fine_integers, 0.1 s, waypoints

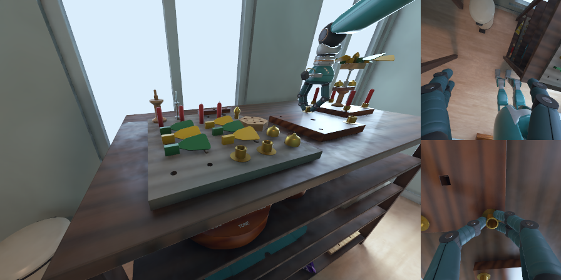R 410 -702 51, 3 -2 -100, 97 -23 3, 12, tips 0 -16 145, 12 12 147, -12 14 146. L 472 243 299, 0 0 -100, 0 -100 0, 126, tips 0 75 145, 12 -74 147, -12 -74 147. Base. Head -35 25. Camera 175 -53 168, 74 -52 -42, -57 -82 0
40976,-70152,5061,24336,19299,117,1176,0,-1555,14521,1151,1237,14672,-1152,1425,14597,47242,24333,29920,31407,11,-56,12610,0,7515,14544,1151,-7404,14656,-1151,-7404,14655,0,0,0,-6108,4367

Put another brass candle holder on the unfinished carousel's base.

40966,-70165,4819,24350,19312,91,1025,0,-1612,14515,1151,1267,14654,-1152,1463,14593,47244,24322,29912,31409,21,10,12610,0,7514,14544,1152,-7404,14656,-1151,-7404,14655,21,19,-1,-6086,4372
